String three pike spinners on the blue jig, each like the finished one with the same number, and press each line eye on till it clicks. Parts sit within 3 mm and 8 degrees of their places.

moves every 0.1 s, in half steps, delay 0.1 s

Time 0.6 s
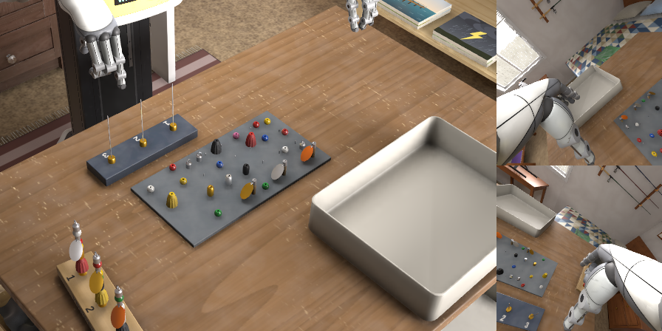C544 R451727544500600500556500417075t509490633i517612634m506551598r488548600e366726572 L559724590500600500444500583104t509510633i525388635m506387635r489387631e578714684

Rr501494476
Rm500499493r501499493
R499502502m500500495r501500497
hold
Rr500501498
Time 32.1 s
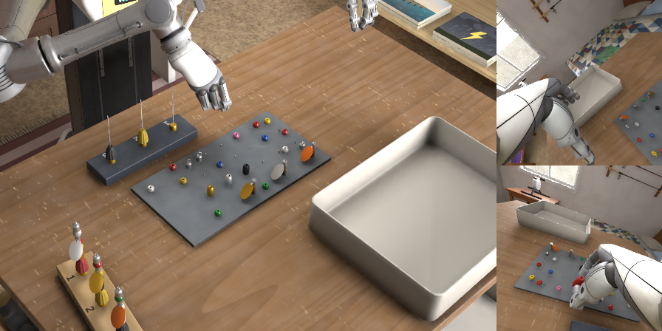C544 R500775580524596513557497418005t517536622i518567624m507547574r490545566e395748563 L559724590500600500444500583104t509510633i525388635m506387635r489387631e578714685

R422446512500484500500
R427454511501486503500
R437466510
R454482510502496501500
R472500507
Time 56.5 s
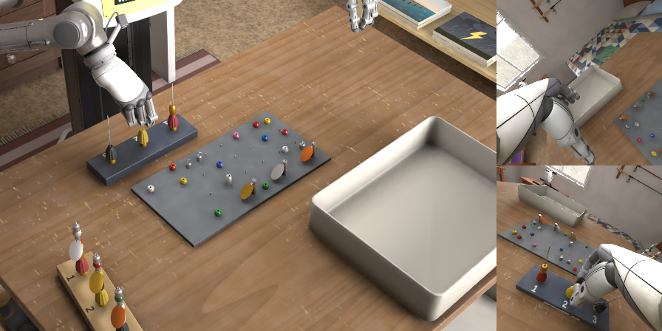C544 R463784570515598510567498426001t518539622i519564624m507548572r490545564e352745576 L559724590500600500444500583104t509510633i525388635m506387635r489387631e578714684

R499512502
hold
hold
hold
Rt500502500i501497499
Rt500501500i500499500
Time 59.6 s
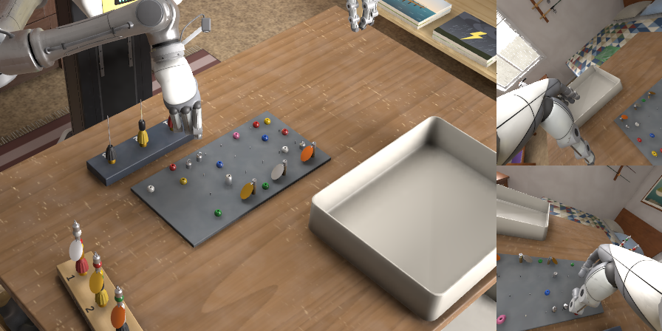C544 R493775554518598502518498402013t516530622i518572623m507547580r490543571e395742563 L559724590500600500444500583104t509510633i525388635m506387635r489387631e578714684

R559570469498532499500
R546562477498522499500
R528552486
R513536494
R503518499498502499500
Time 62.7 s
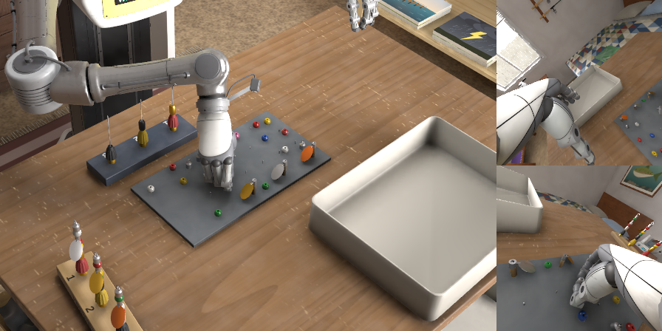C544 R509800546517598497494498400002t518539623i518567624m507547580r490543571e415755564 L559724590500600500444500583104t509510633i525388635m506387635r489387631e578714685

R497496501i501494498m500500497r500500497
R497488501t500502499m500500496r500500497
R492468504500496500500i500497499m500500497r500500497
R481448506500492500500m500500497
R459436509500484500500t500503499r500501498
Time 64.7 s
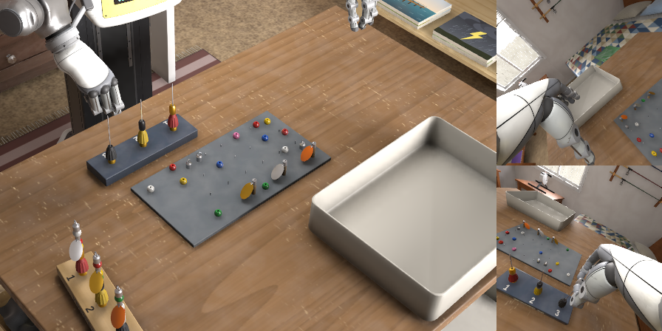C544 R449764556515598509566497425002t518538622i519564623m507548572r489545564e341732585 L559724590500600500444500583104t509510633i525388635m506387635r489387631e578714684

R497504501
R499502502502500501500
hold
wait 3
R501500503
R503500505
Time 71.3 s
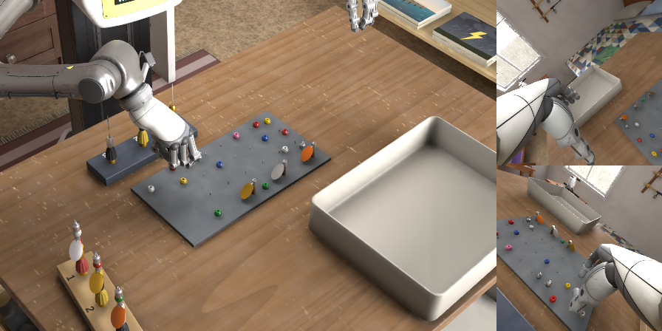C544 R484790545505600505584498445013t516530622i518572624m507547580r490543571e375755567 L559724590500600500444500583104t509510633i525388635m506387635r489387631e578714684

R509534499 L499500504
R501518503
hold
hold
hold
R501510504
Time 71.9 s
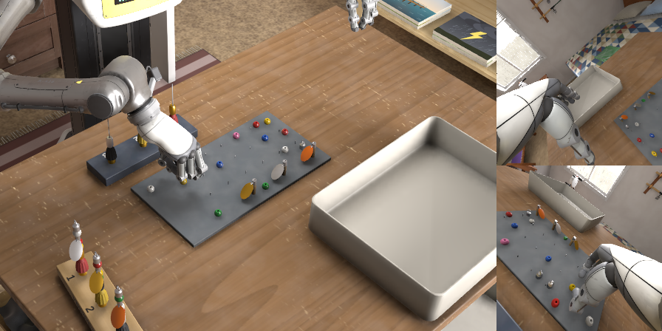C544 R486794545506600504584497445013t516530622i518572624m507547580r489543571e376757567 L559724590500600500444500583104t509510633i525388635m506387635r489387631e578714684

R502522507
R503532505
R501534503
R499526502
R499514502
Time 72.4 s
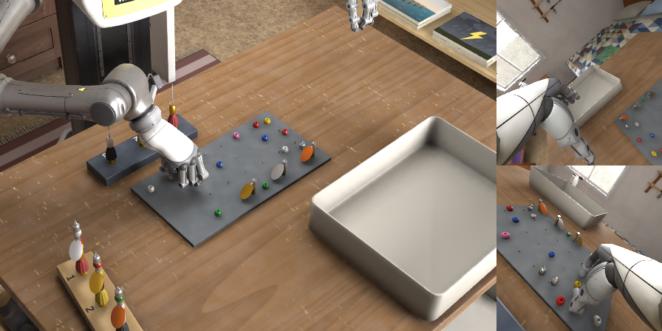C544 R486800545506600504584497445013t516530622i518572624m507547580r490543571e376760567 L559724590500600500444500583104t509510633i525388635m506387635r489387631e578714684

hold
R499506502
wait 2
Rt500501500i500499500
Rt501504500i501495500
hold
Rt501504500
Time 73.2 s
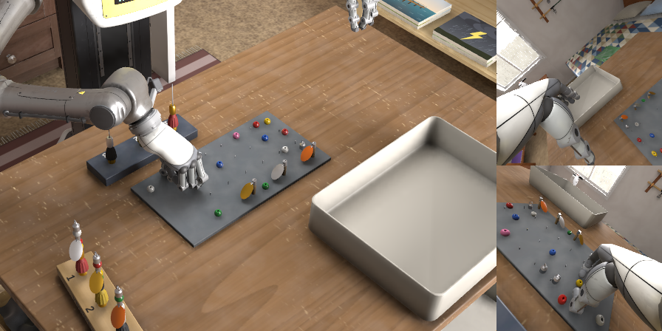C544 R486801545506600504584497445011t517531622i518571623m507547580r490543571e376760567 L559724590500600500444500583104t509510633i525388635m506387635r489387631e578714684

Rt500504501i500496501
Ri500496501
Rt501504501i500496501
Rt501505500i501495500
Rt500502499i500499499
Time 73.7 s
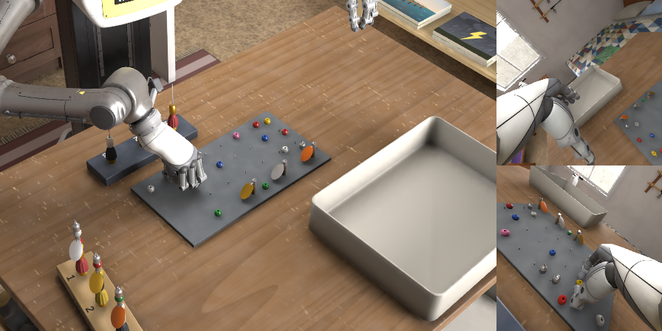C544 R486801545506600504584497445003t517537623i519565624m507547580r490543571e376760567 L559724590500600500444500583104t509510633i525388635m506387635r489387631e578714684

Rt500502499i500497499m500500498r500501498
R499504504t500502499m500500497r500500497
R499496504t500503499m500500496r500500497
R499482504m500500497r500500497
R496456511500502500500
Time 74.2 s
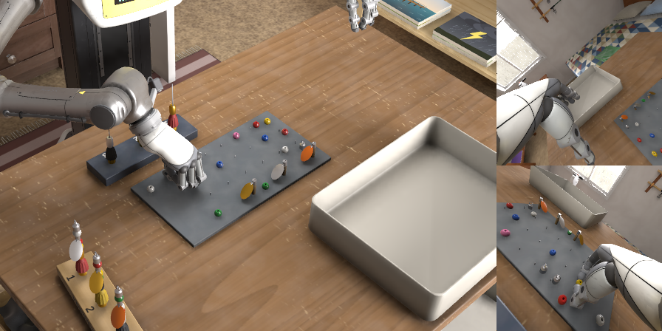C544 R486801545506600504584497445002t518538622i519564624m507547577r490543568e376760567 L559724590500600500444500583104t509510633i525388635m506387635r489387631e578714684

R494434523500506500500i501496498m500501498r500501498
R492420544500510500500
R489416564500514500500
R486418578500518500500
R484424583499520502500
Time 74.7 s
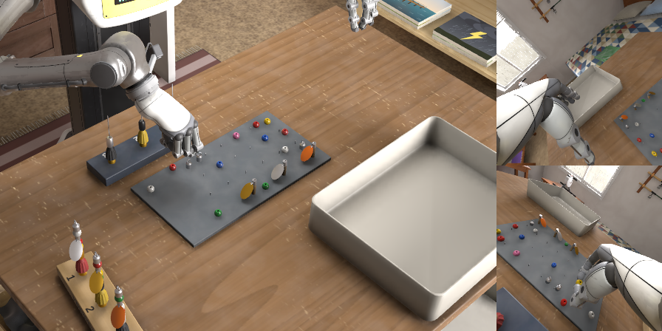C544 R484784554507600504580497440002t518538622i519564623m507548574r489544566e374750567 L559724590500600500444500583104t509510633i525388635m506387635r489387631e578714684

R483430587501520503500
R482438589502518501500
R484452583502514501500
R487468569501508503500
R491490550501504503500
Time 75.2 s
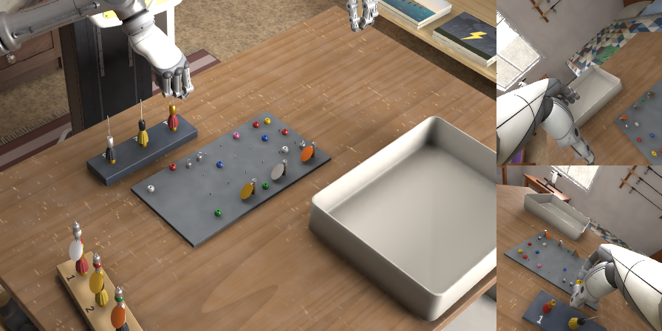C544 R479765578508600502568497426002t518538622i519564623m507548574r489544566e379736566 L559724590500600500444500583104t509510633i525388635m506387635r489387631e578714684

R496506530
R497510514
hold
R499504502
hold
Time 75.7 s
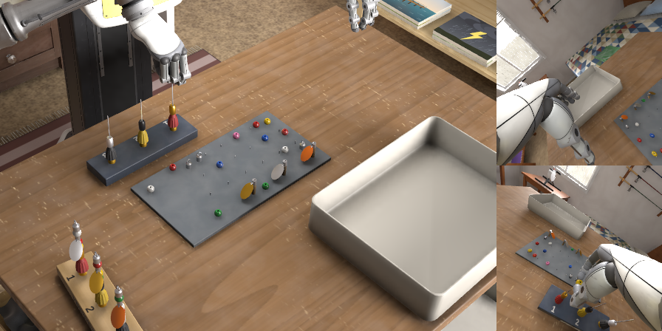C544 R478765583507600503567498426002t518538622i519564623m507548574r489544566e380736566 L559724590500600500444500583104t509510633i525388635m506387635r489387631e578714684

hold
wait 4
R499502504
R499504504
R499508502
R499510502
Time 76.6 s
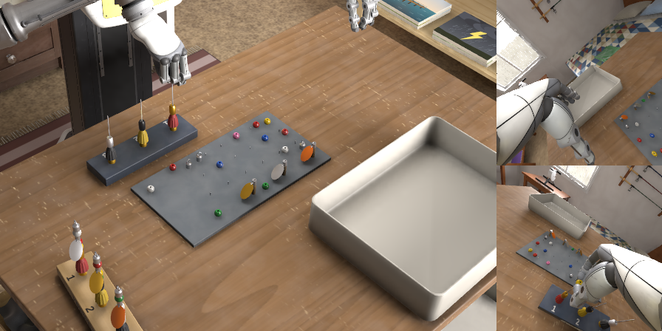C544 R478766583507600503567498426002t518538622i519564623m507548574r489544566e380736566 L559724590500600500444500583104t509510633i525388635m506387635r489387631e578714684

R499510502
R499508502
hold
R499504504
hold
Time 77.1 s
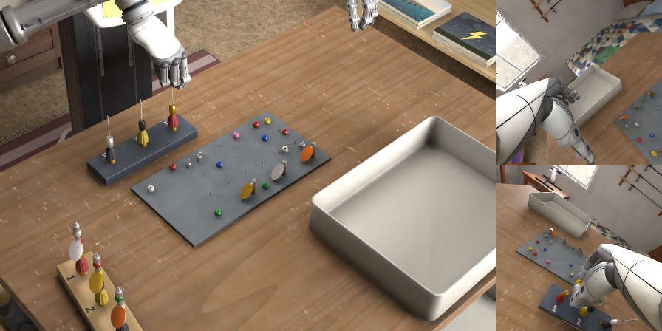C544 R478768583507600503567498426002t518538622i519564623m507548574r489544566e379737566 L559724590500600500444500583104t509510633i525388635m506387635r489387631e578714684

hold
hold
hold
hold
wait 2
R499512502
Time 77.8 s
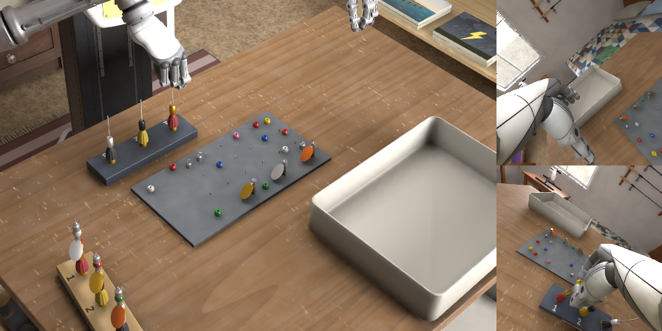C544 R478768583507600503567498426002t518538622i519564623m507548574r489544566e379737566 L559724590500600500444500583104t509510633i525388635m506387635r489387631e578714684

R499524502
R499540504
R499548504
R499544502
R497536501
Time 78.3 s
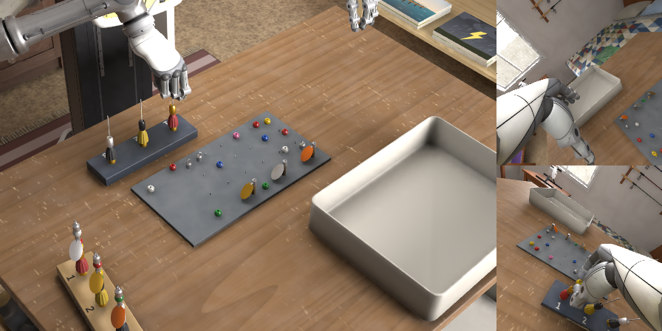C544 R478778583507600503567498426002t518538622i519564623m507548574r489544566e379742566 L559724590500600500444500583104t509510633i525388635m506387635r489387631e578714684

R499524504
R499516504
hold
hold
hold
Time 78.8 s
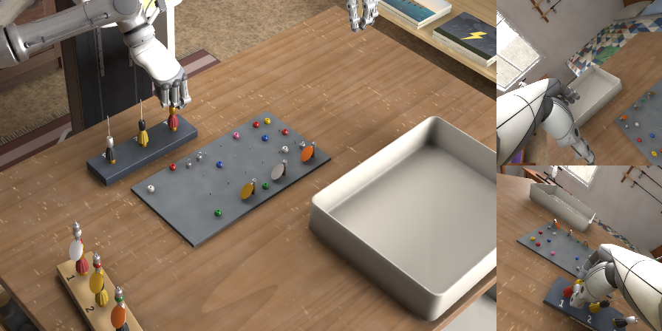C544 R478781583507600503567498426002t518538622i519564623m507548574r489544566e378744566 L559724590500600500444500583104t509510633i525388635m506387635r489387631e578714684

Rt500501500i500498500
R499502502t500499500i500499500
Ri500501500
Rt500499500
Rt500499500i500501500
Rt500498500i500501500
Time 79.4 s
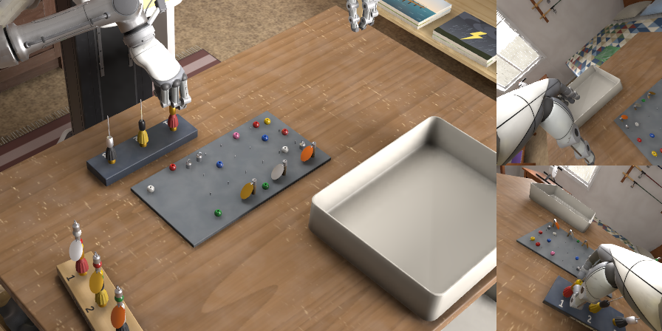C544 R478781583507600503567498426004t517537622i519566624m507548574r489544566e378744566 L559724590500600500444500583104t509510633i525388635m506387635r489387631e578714684

Rt499495500i499505500
Rt499495500m500500503r500499503
Rm500499504r500499504
Rt500498500m500499505
R499496502r500500502
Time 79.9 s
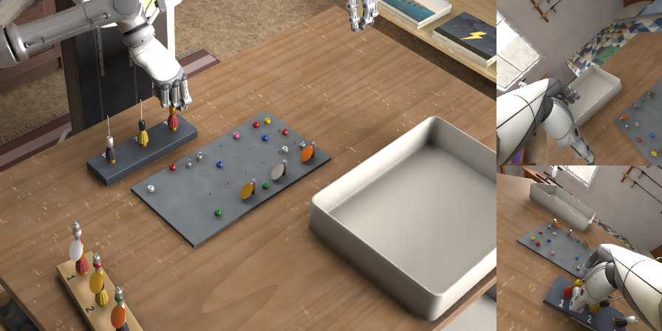C544 R478781583507600503567498426011t517532622i518570624m507547577r490543568e378744566 L559724590500600500444500583104t509510633i525388635m506387635r489387631e578714684

R499490502t500499500r500500502
R499472502
R499450502
R503430497500504500500
R507420485500512500500
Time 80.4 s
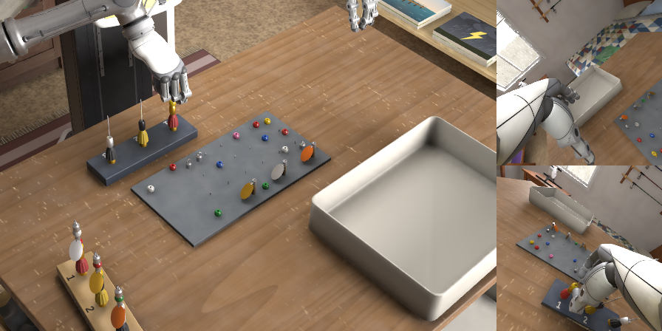C544 R478773583507600503567498425013t516530622i518571624m507547580r489543571e379738566 L559724590500600500444500583104t509510633i525388635m506387635r489387631e578714684

R515426467500520500500
R524444447500524500500m499500501
R530470430498526499500
R535494417498530499500
R536512413498534499500
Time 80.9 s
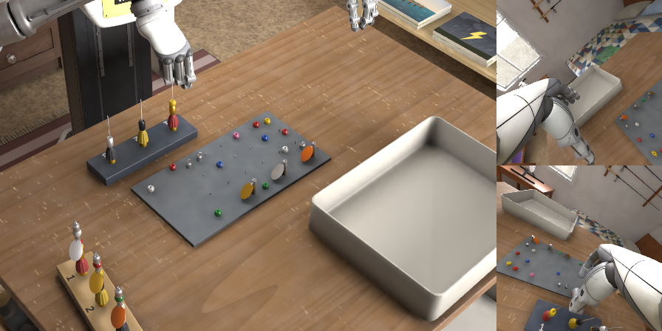C544 R483758571507600502552498415013t516530622i518571624m507547580r489543571e386732565 L559724590500600500444500583104t509510633i525388635m506387635r489387631e578714684

R538526414498536499500
R535538417497536501500
R533546420497536501500
R532552424496536499500
R532560424496536499500
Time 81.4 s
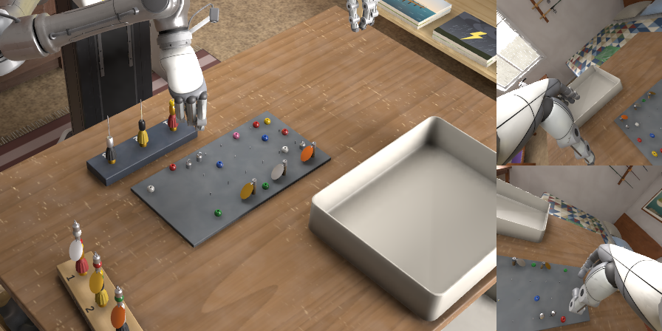C544 R493765548507600501523499403013t516530622i518571624m506547580r489543572e398734564 L559724590500600500444500583104t509510633i525388635m506387635r489387631e578714684

R531568428496534499500
R529574432498532499500
R524578441498528499500
R519576456496522499500
R512566472496514499500
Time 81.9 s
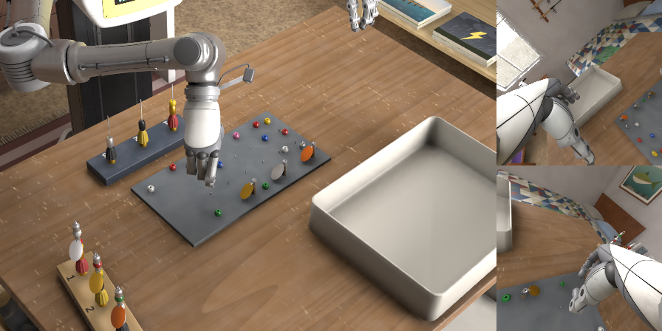C544 R502785527506600498490499400013t516530622i518571624m506547580r489543572e414744564 L559724590500600500444500583104t509510633i525388635m506387635r489387631e578714685

R505552487
R499536497
R499516502
hold
R499502502
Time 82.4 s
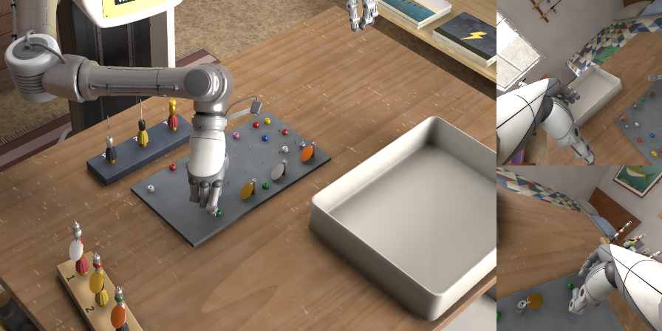C544 R503794524507600497486498401013t516530622i518571624m506547580r489543572e416747564 L559724590500600500444500583104t509510633i525388635m506387635r489387631e578714685

hold
hold
hold
R501510503
R506520502
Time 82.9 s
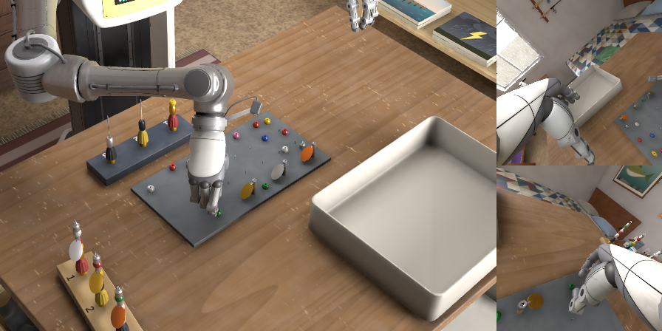C544 R503795524507600497486497401013t516530622i518571624m506547580r489543572e416748564 L559724590500600500444500583104t509510633i525388635m506387635r489387631e578714685

R506530502
R502534501
R498526499
R497512501
hold
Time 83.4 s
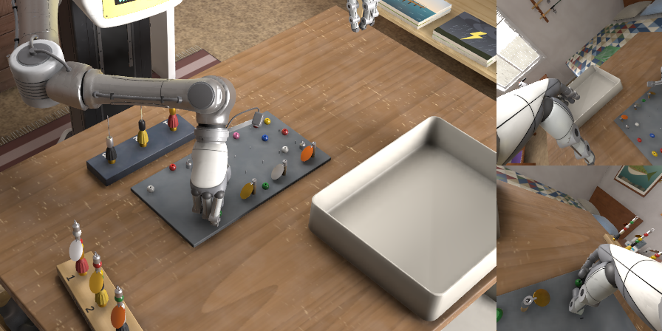C544 R504801524507600497486497401012t516530622i518571624m506547580r489543572e417751565 L559724590500600500444500583104t509510633i525388635m506387635r489387631e578714685

R499504502
R499504502i500501500
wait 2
Rt500503500i500497500
Rt501504500i500496500
hold
Rt500504500i500496500
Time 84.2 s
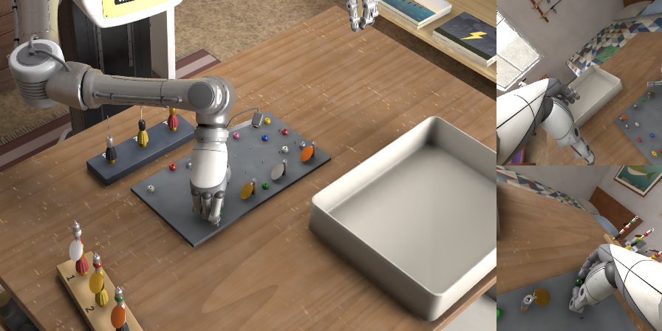C544 R504801524507600496486497401009t517533622i518569623m506546580r489543572e417751564 L559724590500600500444500583104t509510633i525388635m506387635r489387631e578714684

Rt500504500i500496500
Rt500504500i500496500
Rt501504500i501496500
Rt501504500i501496500
Rt500501500i500499500m500501500
